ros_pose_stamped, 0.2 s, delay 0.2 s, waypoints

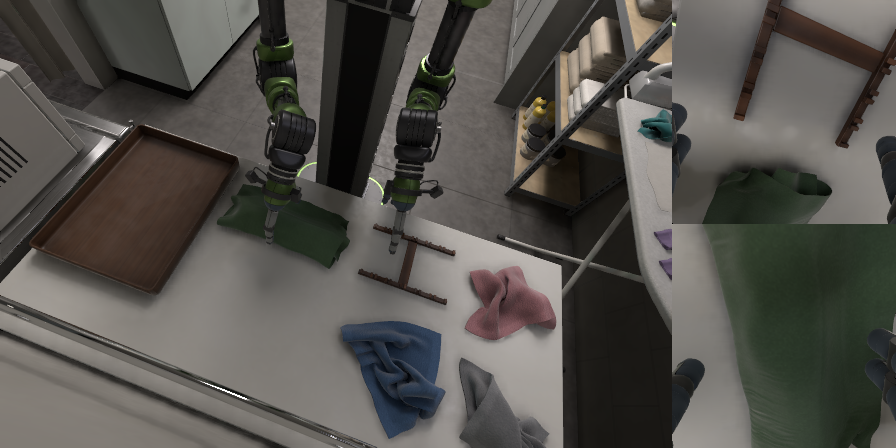R 501 -21 916, 2 0 -100, -100 5 -2, 114, tips 0 -66 146, 12 65 147, -12 65 147. L 433 238 950, 14 3 -99, 95 26 15, 126, tips 0 75 145, 12 -74 147, -12 -74 146. Base. Camera 864 177 1628, -48 -8 -87, -32 94 9
right_pose: {position: {x: 0.5013, y: -0.0207, z: 0.9162}, orientation: {x: -0.688, y: 0.725, z: -0.008, w: 0.006}}
right_gripper: {position: 0.1143}
right_thumb: {thumb_x: 0.0000, thumb_y: -0.0662, thumb_z: 0.1458}
right_index: {index_x: 0.0115, index_y: 0.0652, index_z: 0.1466}
right_middle: {middle_x: -0.0115, middle_y: 0.0653, middle_z: 0.1466}
left_pose: {position: {x: 0.4329, y: 0.2378, z: 0.9499}, orientation: {x: 0.605, y: 0.793, z: 0.055, w: 0.049}}
left_gripper: {position: 0.1261}
left_thumb: {thumb_x: 0.0000, thumb_y: 0.0753, thumb_z: 0.1453}
left_index: {index_x: 0.0115, index_y: -0.0743, index_z: 0.1466}
left_middle: {middle_x: -0.0115, middle_y: -0.0737, middle_z: 0.1463}
base: {forward: 0.0000, left: 0.0000, turn_left: 0.000}

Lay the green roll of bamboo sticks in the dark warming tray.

right_pose: {position: {x: 0.5089, y: -0.0196, z: 0.8988}, orientation: {x: -0.688, y: 0.725, z: -0.010, w: 0.007}}
right_gripper: {position: 0.0967}
right_thumb: {thumb_x: 0.0000, thumb_y: -0.0583, thumb_z: 0.1463}
right_index: {index_x: 0.0115, index_y: 0.0576, index_z: 0.1471}
right_middle: {middle_x: -0.0115, middle_y: 0.0578, middle_z: 0.1471}
left_pose: {position: {x: 0.4330, y: 0.2378, z: 0.9498}, orientation: {x: 0.608, y: 0.790, z: 0.059, w: 0.048}}
left_thumb: {thumb_x: 0.0000, thumb_y: 0.0752, thumb_z: 0.1454}
left_index: {index_x: 0.0115, index_y: -0.0743, index_z: 0.1462}
left_middle: {middle_x: -0.0115, middle_y: -0.0738, middle_z: 0.1463}
base: {forward: 0.0004, left: -0.0007, turn_left: 0.000}
